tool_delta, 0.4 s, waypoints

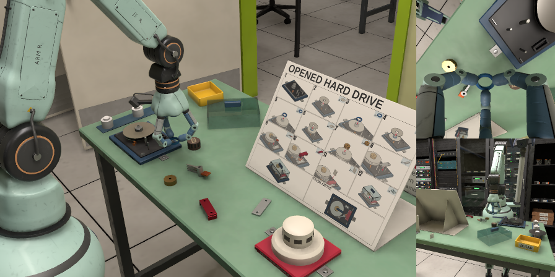R -133 680 1128, 0 100 -2, 57 1 82, 25, tips 0 -22 132, 18 10 132, -17 10 132. Base. Camera 748, -3 51 86, 100 6 0

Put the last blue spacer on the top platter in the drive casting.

R623532500500502533486t500505497i494496496m506496496
